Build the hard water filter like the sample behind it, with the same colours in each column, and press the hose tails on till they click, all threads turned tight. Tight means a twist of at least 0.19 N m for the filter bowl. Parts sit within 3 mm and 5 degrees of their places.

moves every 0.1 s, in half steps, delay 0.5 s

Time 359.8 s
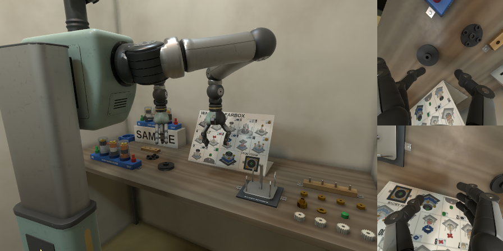C513 R528577493500600501402500521066t500457645i523541646m500542646r477541646e554479429 L462582529500600500495500600059t500539645i523397629m500462646r477397629e396481537

hold
hold
hold
hold
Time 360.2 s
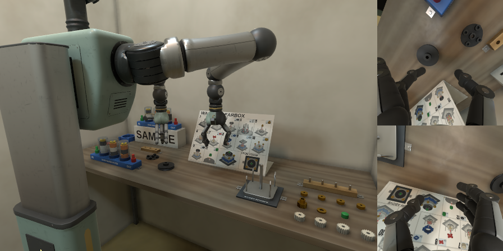C513 R528577493500600501402500521066t500457645i523541646m500542646r477541646e554479429 L462582529500600500495500600059t500539645i523397629m500462646r477397629e396481537

hold
hold
hold
hold
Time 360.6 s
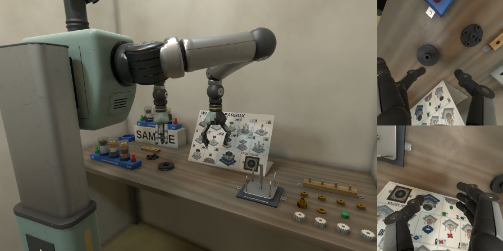C513 R528577493500600501402500521066t500457645i523541646m500542646r477541646e554479429 L462582529500600500495500600059t500539645i523397629m500462646r477397629e396481537

hold
hold
hold
hold
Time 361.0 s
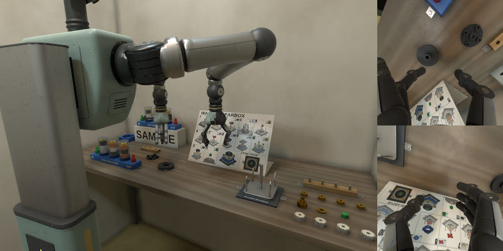C513 R528577493500600501402500521066t500457645i523541646m500542646r477541646e554479429 L462582529500600500495500600059t500539645i523397629m500462646r477397629e396481537

done
